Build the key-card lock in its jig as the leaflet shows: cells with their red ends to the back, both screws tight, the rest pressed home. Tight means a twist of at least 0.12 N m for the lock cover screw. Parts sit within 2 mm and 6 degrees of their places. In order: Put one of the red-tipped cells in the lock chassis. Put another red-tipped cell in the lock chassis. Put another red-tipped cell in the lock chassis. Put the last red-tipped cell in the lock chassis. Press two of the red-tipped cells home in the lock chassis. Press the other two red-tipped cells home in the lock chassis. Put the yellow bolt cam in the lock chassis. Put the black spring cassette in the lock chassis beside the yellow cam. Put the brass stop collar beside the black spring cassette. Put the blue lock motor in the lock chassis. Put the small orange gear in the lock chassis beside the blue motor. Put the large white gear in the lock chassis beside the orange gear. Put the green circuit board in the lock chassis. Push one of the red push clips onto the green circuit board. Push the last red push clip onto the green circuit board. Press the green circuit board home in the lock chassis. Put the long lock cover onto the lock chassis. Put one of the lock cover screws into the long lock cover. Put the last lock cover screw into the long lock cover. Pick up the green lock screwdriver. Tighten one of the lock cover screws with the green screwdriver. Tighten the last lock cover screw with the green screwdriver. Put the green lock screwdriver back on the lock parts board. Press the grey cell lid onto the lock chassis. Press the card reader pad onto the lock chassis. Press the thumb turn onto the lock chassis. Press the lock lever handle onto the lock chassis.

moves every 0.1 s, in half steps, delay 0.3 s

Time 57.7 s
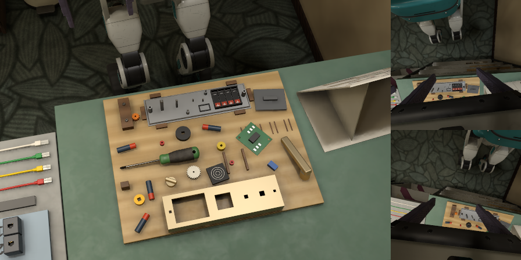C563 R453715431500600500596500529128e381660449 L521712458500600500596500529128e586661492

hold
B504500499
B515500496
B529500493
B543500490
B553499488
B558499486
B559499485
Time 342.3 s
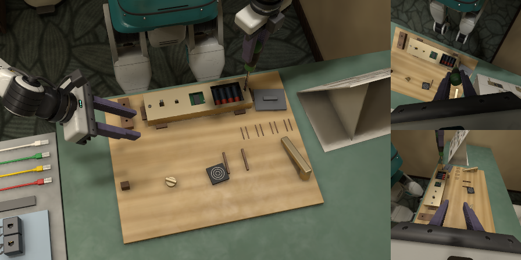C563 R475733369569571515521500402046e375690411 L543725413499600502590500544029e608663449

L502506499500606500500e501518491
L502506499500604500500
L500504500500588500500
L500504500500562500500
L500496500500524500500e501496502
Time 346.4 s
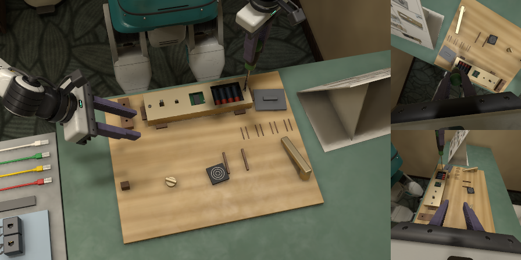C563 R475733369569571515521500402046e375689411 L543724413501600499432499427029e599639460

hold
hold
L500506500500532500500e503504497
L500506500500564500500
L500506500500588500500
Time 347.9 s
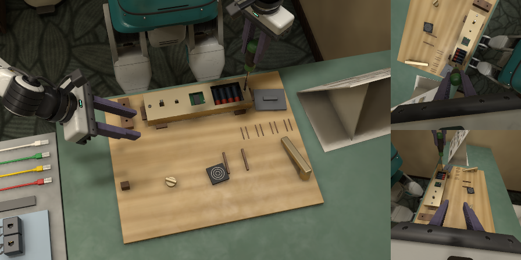C563 R475733369569571515521500402046e375689411 L542725413498600499457500590029e606653454

L503504501502578499500
L500504500501546497500e497504492
hold
hold
L503504501
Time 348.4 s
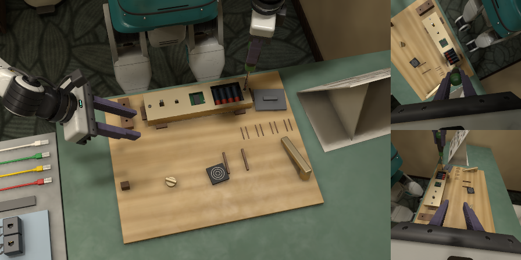C563 R475733369569571515521500402046e375689411 L542725413498600500521500598029e608657452

L503504501500508500500
L503504501500546500500
L503504501501580497500
L502504499501562497500
hold
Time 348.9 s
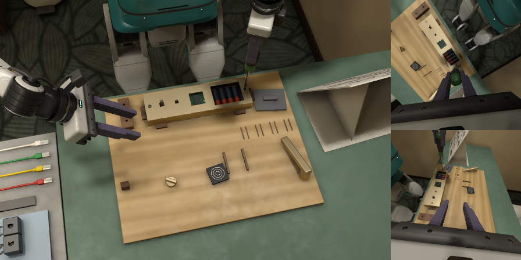C563 R475733369569571515521500402046e375689411 L542725413498600500543500591029e608658452

L503504501
hold
hold
L503504501499498498500e496492501
L503504501499490498500
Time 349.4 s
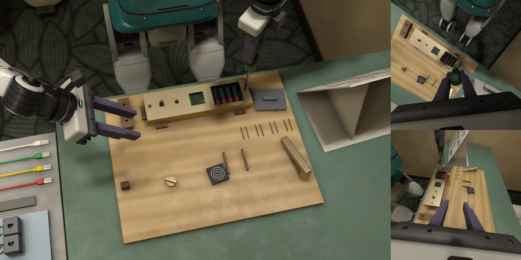C563 R475733369569571515521500402046e375689411 L542725413499600501558500581029e608660451

L502502499502482499500
L502500499502480499500
L500498500
L501494502499496498500
L501486502
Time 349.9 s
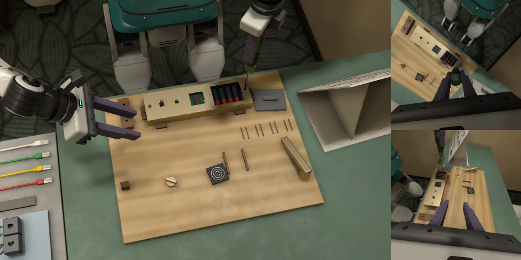C563 R475733369569571515521500402046e375689411 L542725413498600501549500587029e608659451

L500480500
L500484500
L500490500
hold
hold
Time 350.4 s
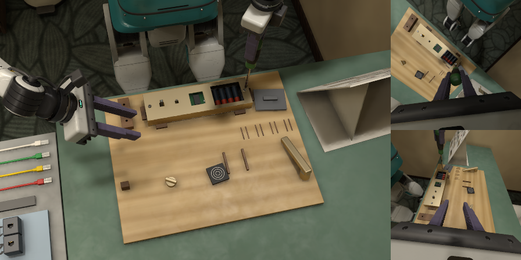C563 R475733369569571515521500402046e375689411 L542722413499600501547500588029e607658451

hold
L497500497504490499500
L494502494508478497500
L489502487513462496500
L484504482517448494500e464484468
L481504481518442496500e462484468
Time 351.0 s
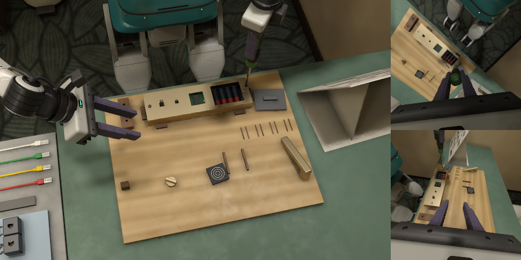C563 R475733369569571515521500402046e375689411 L542721413500600504540497592029e606657450

L479502480518442498500
L477502480519442500500
L477504480520440502500
L474502479518440504500
L474502477517440507500
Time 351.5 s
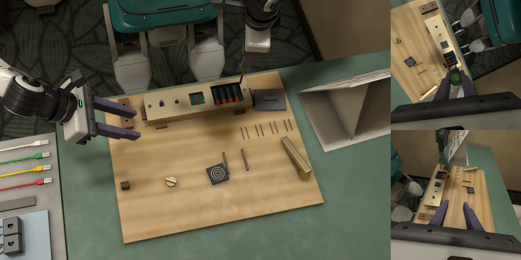C563 R475733369569571515521500402046e375689411 L537722407496598522488478597029e597655441

L474502477516440510500e501510496
L473502475517440513500e506510500
L472502473515442514500e514514504
L472502473513442515500e520514508
L472502471512440517500e525512517
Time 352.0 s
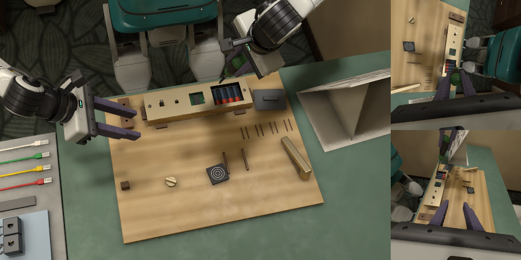C563 R475733369569571515521500402046e375689411 L529723401473592530441460570029e596658438

L471500470510440518500
L472500467506440519500
R503498501 L474500466505440522500
R517492507 L477500468502444520500
R534484514 L479500469502448518500
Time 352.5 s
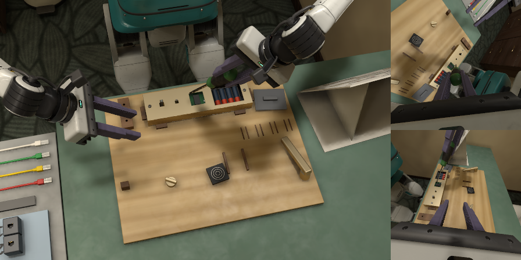C563 R475733369569571515521500402046e375690411 L522723394448583518422445529029e603661443

R561472524 L483498474501456515500
R583464534 L487496479498466513500
R590460536e541472465 L491498486499478509500
R583462536 L497500492499488504500
R569468530 L499500496501494502500
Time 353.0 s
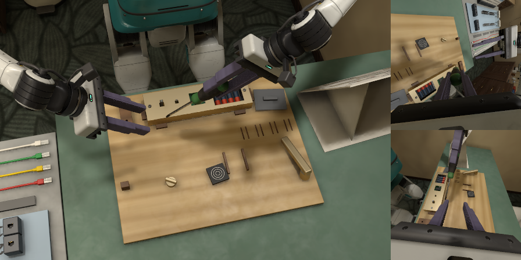C563 R487728374569571515521500402046e380687407 L516723385432572488429431489029e609663451

R554474522499500498500
R536482513
R522490510
hold
hold
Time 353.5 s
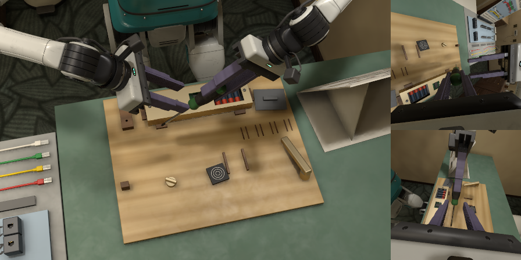C563 R504720381569571515521500402046e389682400 L516723384431570484431429485029e610663451

hold
R500500500
hold
hold
R506506500
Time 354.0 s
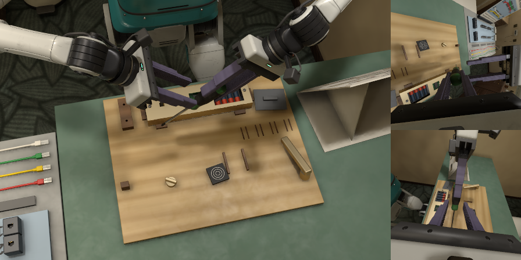C563 R506719382569570515521500402046e390681400 L516723384431571484431429485029e610663451

R513512502
R523522505
R528530508
R530530507
R525526506
R518518503
R511510501
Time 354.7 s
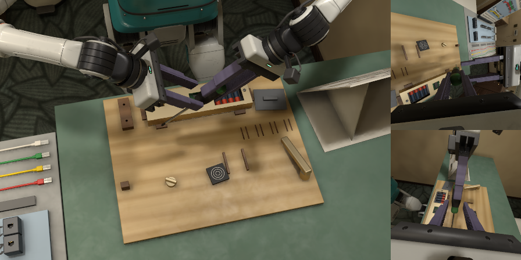C563 R511724383569570515521500402046e394683397 L516723384431571484431429485029e610663451

R504504501
hold
hold
R499500498500500500476
hold
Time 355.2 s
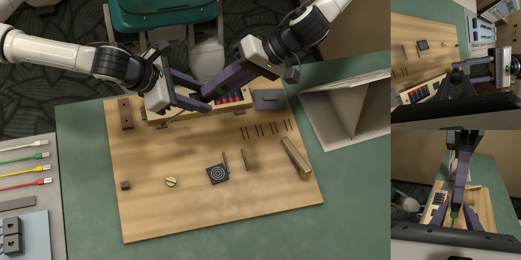C563 R515728384569571515521500402046e396684396 L516723384431571484431429485029e610663451

hold
hold
hold
hold
R500500500
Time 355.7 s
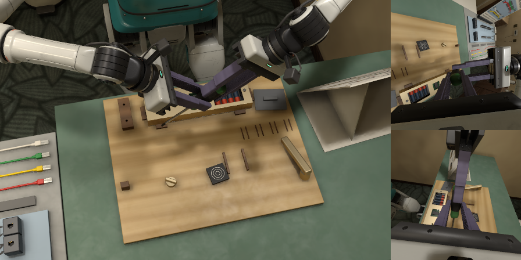C563 R514728384569570515521500402032e396684396 L516723384431571484431429485029e610663451

hold
hold
L498500501500500500514
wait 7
L509492501
L520482504
L534466508
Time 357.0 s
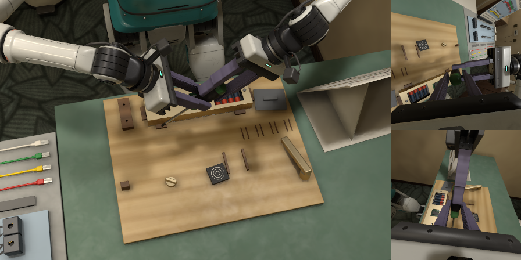C563 R514728384569571515521500402032e396684396 L516723384431571484431429485043e610663451

L544458511e516490535
L547460514501506497500
R499502498501502502500 L545472517502514493478
R494514494499502509500 L541492522502526487500
R487530485497500516500 L539512529503536482500
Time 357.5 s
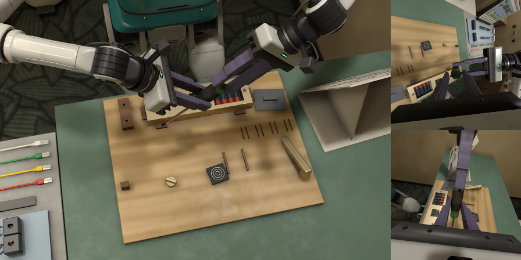C563 R514728384569571515521500402032e396684396 L526714387431571486430430487043e613661459

R477554474494498527500 L538528532501546477500
R468572466492498539500e541476484 L540538531498552473500
R462578462491500543500e549472484 L540542533495554472500
R462578460491500543500 L540542533493554473500
R462578460489500544500 L541540529491554473500e483490480
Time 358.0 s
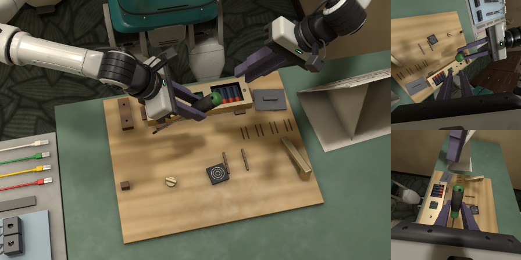C563 R510739379554583512521500402032e402681394 L536718394444582507419443513021e611661454

R462578460489500544500 L540540527487554475500e487490487
R465570465490500539500 L540540527486554477500e494494496
R472562471492500532500 L542540526484554478500e499494504
R481550481494500521500 L541538522480554479500e508498512
R488540489497500511500 L539536521477554482500e514504518
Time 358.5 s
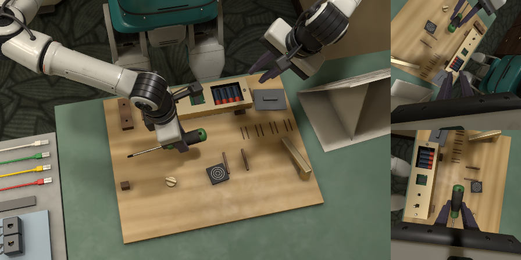C563 R499762367514599503522500402032e419679389 L548731403476595520429469563021e608660450

R494530496497500505500 L534536520479552486500e518508523
R497522499 L533534517480548490500e523510530
R501514502 L528526514482540491500e522512529
R503508501 L520520510485530494500e519512525
L513514506491520497500
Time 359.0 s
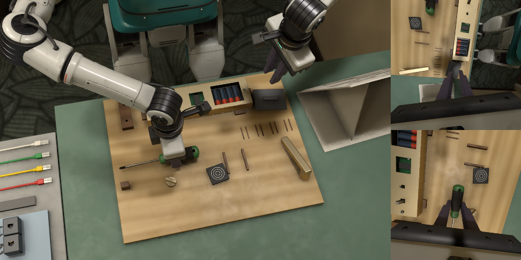C563 R496771365506600501522500402032e425682388 L558740408497600506465493594021e612661456

L508508504495512497500
R500500500 L503504503497506499500
hold
hold
hold
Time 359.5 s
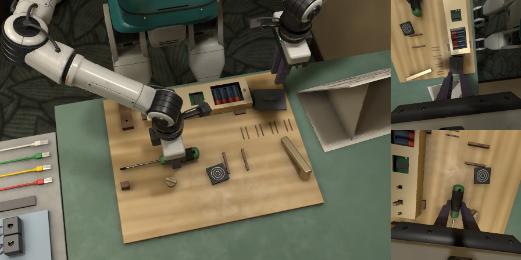C563 R497772365506600501522500402032e425682388 L561743410500600500479500598021e615663460

R500500500500500500512
hold
hold
hold
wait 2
R500488500 L500512500500504500500
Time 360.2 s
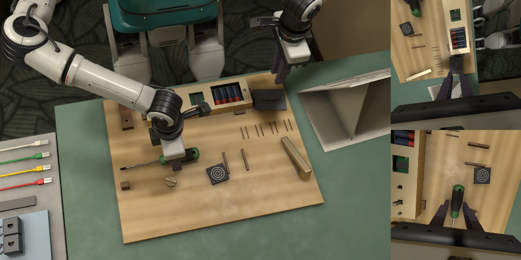C563 R497772365506600501522499402044e425682388 L561743410500600500479500598021e615663460

R500472500 L500528500500508500500
R500450500 L500544500501512502500
R497434499501502502500 L500556500501516502500
R489430493501506502500 L500554500500516500500
R477432489501514502474 L500542500500514500500
R457440478501526502500 L498528501500510500500
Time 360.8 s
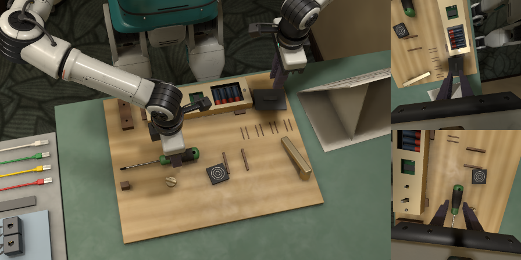C563 R497762365506600501521499402044e424677389 L561752410500600500488500599021e615667458

R441448467501536504500 L500516500
R428458461502544506500 L500508500500502500500
R424466460500546506500
R434472465500540506500
R448478471501532504500e484482509
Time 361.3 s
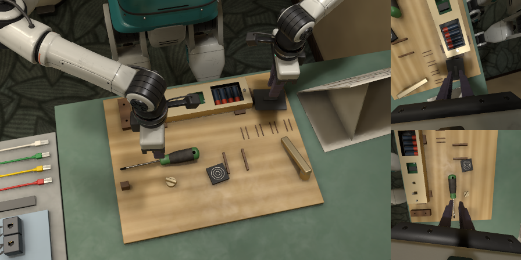C563 R484746358503600500494500400018e415670392 L561759410500600501496499600021e615670456

R465486482501522504500e491490505
R480492490501512502500e494496502
R490498495501506502500
hold
hold
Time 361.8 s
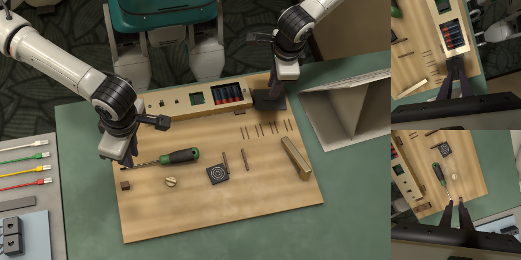C563 R471741351500600500468501405018e410667394 L561759410500600501496499600021e615670456

hold
L500506500
L500516500
L500528500
L500534500e497506492
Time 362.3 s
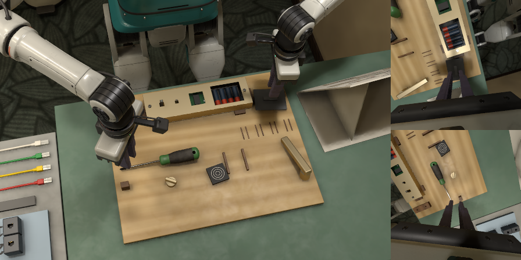C563 R471741351500600500467500406018e410667394 L561760410500600501496499600021e615670456

L501534502497500499500
L500526500
L498520501
L500516500
L500512500
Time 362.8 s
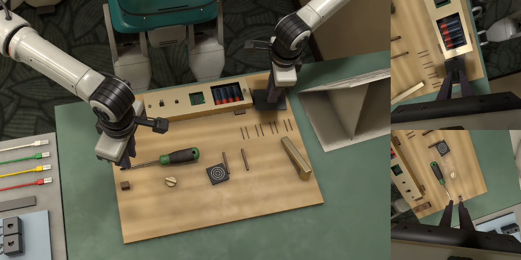C563 R471741351500600500467500406018e410667394 L561768410500600500496500600021e615672454

L500506500
hold
hold
L500500500500498500479
hold
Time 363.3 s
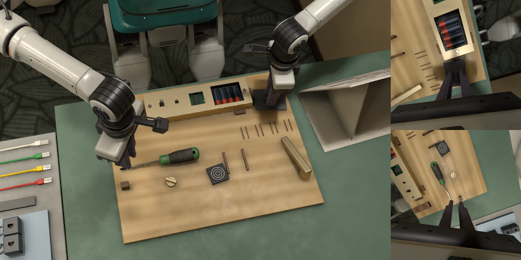C563 R471741351500600500467500406018e410667394 L561770410500600500496500600021e615674453

hold
hold
hold
hold
L500488500
L500472500
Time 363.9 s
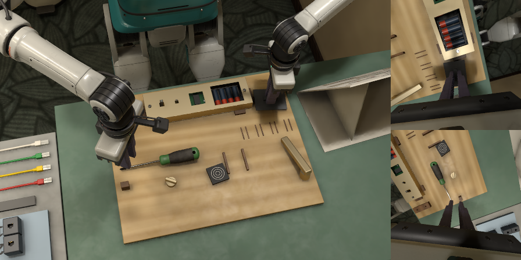C563 R471741351500600500467500406018e410667394 L561770410500600500495500600011e615674453

L496452499
L488442502
L467448502502496499500
L446464501502490499500e470468466
R500500500 L420482501500486500500e455470445
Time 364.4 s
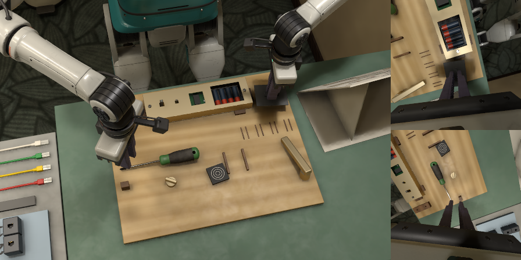C563 R471741351500600500467500406018e410667394 L559760410500600499494501600011e615670455

L404494502501486502500e443476435
L408502503501486502500
L422508500501488502500
L448512500501492502500
L471512501499496503500
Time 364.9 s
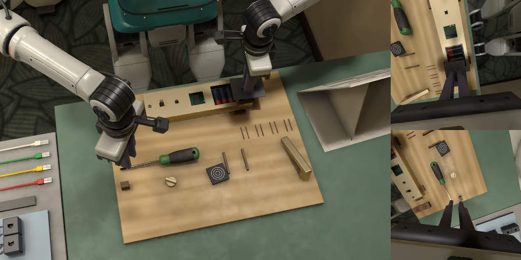C563 R471741351500600500467500406018e410667394 L539756410501600500483500599011e602663441

L487512500
L496512501500498500500
L500508500
L501504497500500500500
hold
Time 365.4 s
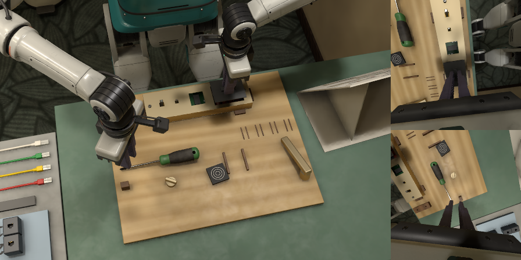C563 R471741351500600500467500406018e410667394 L531760410500600500478500598011e596664435

hold
L500500500
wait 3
L500502500
L500506500
L501508502
L501510502
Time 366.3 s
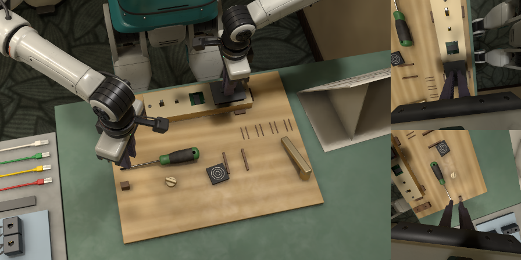C563 R471741351500600500467500406018e410667394 L531760410500600500479500598011e596665434

L499510503
L500508500
L500506500
hold
hold
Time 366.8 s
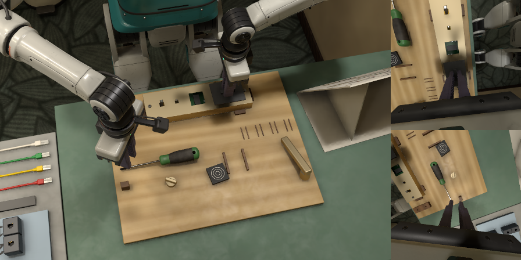C563 R471741351500600500467500406018e410667394 L531763410500600500479500598011e596666434

L500500500
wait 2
L500502500
L500506500
L500512500
L500518500500502500500
L500520500
L500520500
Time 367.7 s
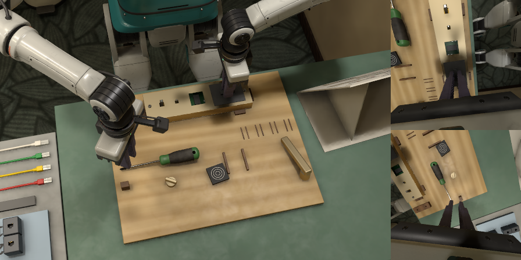C563 R471741351500600500467500406018e410667394 L531763410500600500478500598011e596666433

L500522500
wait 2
L500518500
L500514500
L500508500500500500500
L500502500
L500498500
L500496500
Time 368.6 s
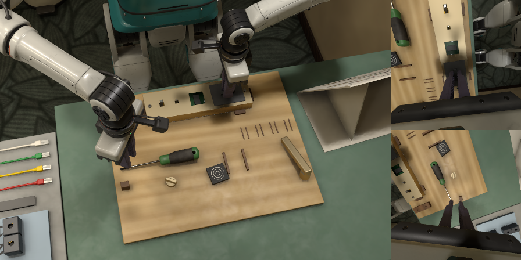C563 R471741351500600500467500406018e410667394 L531764410500600500478500598011e595667433

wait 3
L500498500
L500500500500500500510e496492501
L500500500500500500506
hold
hold
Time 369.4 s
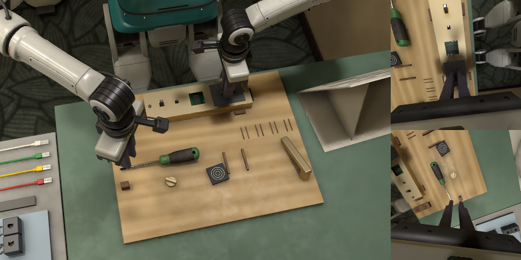C563 R471741351500600500467500406018e410667394 L531764410500600500478500598011e595666433

hold
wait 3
L500496500
L500490500
L501480496
L498476488500500500539
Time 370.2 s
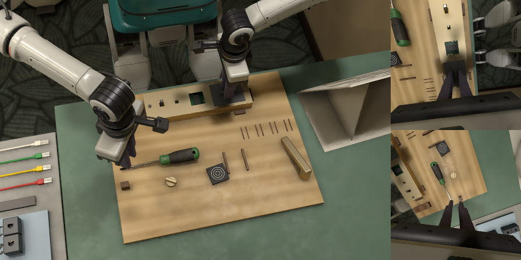C563 R471741351500600500467500406018e410667394 L531764410500600500478500598017e595665434

L495480472500498500500
L493486454500496500500
L492494431500494500500
L488500413500492500500
L486504406500492500500
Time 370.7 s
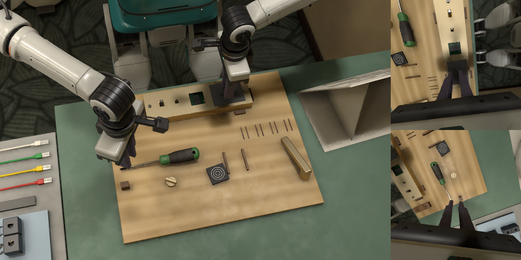C563 R471741351500600500467500406018e410667394 L530759406500600500478500597040e594664433

L486506401500492500500
L486506401498492501500e448520464
L486506401498492501500e445520468
L488504407497494499500
L489504415497494499500
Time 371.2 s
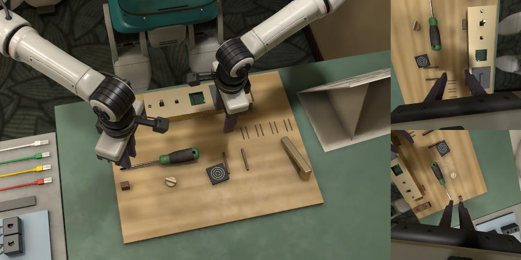C563 R471741351500600500467500406018e410667394 L527759381500600501470499596056e582670424

L491504429496494501500
L493504446496494501500
L496502461
L496502476
hold
